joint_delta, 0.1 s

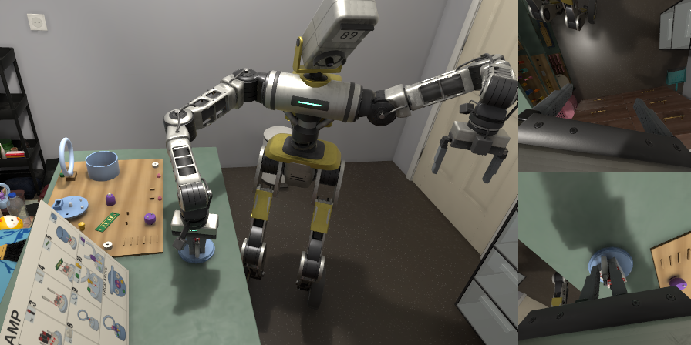R joints 79 28 -85 60 -93 96 -157, 527 -216 58, -21 -4 -98, 17 -99 0, 19. L joints -3 123 16 100 124 -95 17, 357 401 333, 0 0 -100, 0 100 0, 110. Torso joints 348. Base. Camera 1208 40 798, -82 -13 -56, -22 97 9

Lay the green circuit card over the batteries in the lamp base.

R504502501504502504502500 B500500500
